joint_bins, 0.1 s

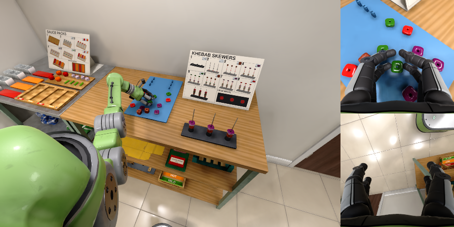R joints 40 -18 52 73 129 136 -1, 369 -438 760, 0 0 -100, 0 100 0, 126, tips 18 -74 147, 18 74 147, -18 74 147, -18 -74 147. L joints 41 43 26 26 76 -102 43, 668 484 897, 57 -42 -71, -59 -80 0, 5, tips 18 10 144, 18 -10 144, -18 -21 146, -18 21 146. Torso joints 651. Base. Head 29 46. Camera 103 39 1499, 61 33 -72, 48 -88 0

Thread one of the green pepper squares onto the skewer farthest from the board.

128 128 128 128 128 128 128 255 128 128 128 128 128 128 128 128 128 128 128 128 127 125 133 129 129 125 133 6 128 128 128 128 128 128 128 128 128 128 128 128 128 128 128 128 128 128
